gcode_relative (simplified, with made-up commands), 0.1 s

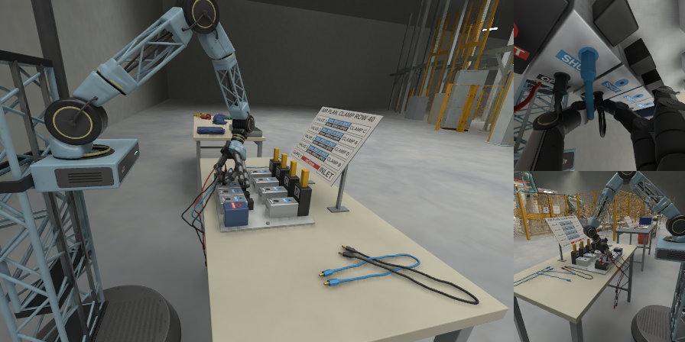R 519 88 945, -39 -50 -77, 71 -70 10, 5, tips 0 -16 174, 30 101 174, 0 13 177, -30 102 173. Base. Camera 377 -852 1309, 27 91 -32, 96 -27 5

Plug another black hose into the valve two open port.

G91 G1 X0.0 Y0.2 Z-2.1 A0.0 B0.0 C0.0 S0.0
